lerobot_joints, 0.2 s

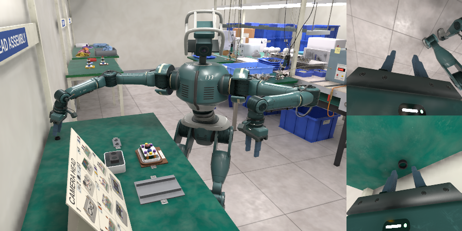R joints 90 79 -100 61 -99 71 -126, 425 -700 846, 11 -27 -96, 94 35 1, 39. L joints 93 73 -91 120 -88 92 0, 378 318 897, -1 1 -100, -73 -69 0, 45. Torso joints 317. Base. Camera 1410 350 1434, -87 -33 -36, -35 94 0
{"right_j1.pos": 89.7, "right_j2.pos": 79.1, "right_j3.pos": -99.5, "right_j4.pos": 60.8, "right_j5.pos": -98.8, "right_j6.pos": 70.9, "right_j7.pos": -125.6, "right_grip.pos": 35, "left_j1.pos": 93.3, "left_j2.pos": 73.2, "left_j3.pos": -91.2, "left_j4.pos": 119.7, "left_j5.pos": -88.4, "left_j6.pos": 92.0, "left_j7.pos": 0.1, "left_grip.pos": 41, "t1.pos": 316.9, "forward.pos": 0.0, "left.pos": 0.0, "turn_left.pos": 0.0}

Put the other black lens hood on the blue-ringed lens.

{"right_j1.pos": 88.0, "right_j2.pos": 78.3, "right_j3.pos": -100.0, "right_j4.pos": 58.6, "right_j5.pos": -97.7, "right_j6.pos": 68.4, "right_j7.pos": -128.5, "right_grip.pos": 35, "left_j1.pos": 93.3, "left_j2.pos": 73.2, "left_j3.pos": -91.3, "left_j4.pos": 119.7, "left_j5.pos": -88.4, "left_j6.pos": 91.9, "left_j7.pos": 0.1, "left_grip.pos": 41, "t1.pos": 317.2, "forward.pos": 0.0, "left.pos": 0.0, "turn_left.pos": 0.0}
